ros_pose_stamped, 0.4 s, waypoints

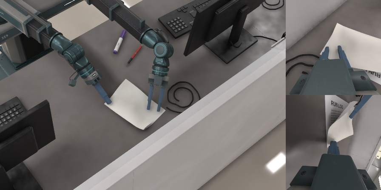R 710 -48 20, 78 11 -61, 61 6 79, 0. L 846 82 15, 50 -59 -63, -76 -65 0, 30. Camera 1523 -609 1630, -39 36 -84, 63 78 4
right_pose: {position: {x: 0.7097, y: -0.0477, z: 0.0202}, orientation: {x: 0.599, y: 0.669, z: 0.336, w: 0.285}}
right_gripper: {position: 0.0000}
left_pose: {position: {x: 0.8465, y: 0.0823, z: 0.0152}, orientation: {x: 0.821, y: -0.377, z: 0.389, w: 0.181}}
left_gripper: {position: 0.0300}

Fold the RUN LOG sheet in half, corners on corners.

right_pose: {position: {x: 0.6949, y: -0.0435, z: 0.0512}, orientation: {x: 0.607, y: 0.612, z: 0.414, w: 0.292}}
left_pose: {position: {x: 0.8476, y: 0.0822, z: 0.0143}, orientation: {x: 0.822, y: -0.377, z: 0.388, w: 0.180}}
